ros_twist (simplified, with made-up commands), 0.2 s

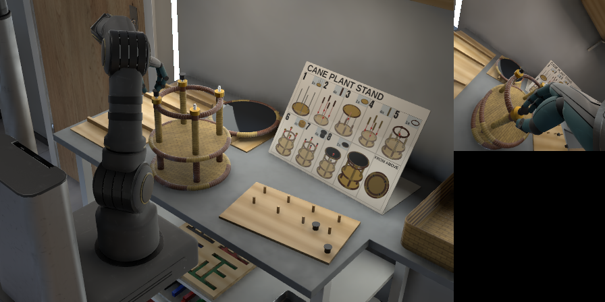R 400 303 280, 1 1 -100, 94 -34 1, 22, tips 13 21 105, 18 57 105, 3 56 104. Base. Camera -543 -833 1005, 62 57 -53, 68 -74 1

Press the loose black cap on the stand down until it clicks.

twist: {linear: {x: -0.002, y: 0.000, z: -0.007}, angular: {x: 0.00, y: 0.00, z: 0.00}}
gripper: {position: 0.024}
thumb: {thumb_x: 0.000, thumb_y: 0.000, thumb_z: 0.000}
index: {index_x: 0.000, index_y: 0.000, index_z: 0.000}
middle: {middle_x: 0.001, middle_y: 0.006, middle_z: 0.001}
cmd_vel: {linear: {x: 0.000, y: 0.000}, angular: {z: 0.00}}
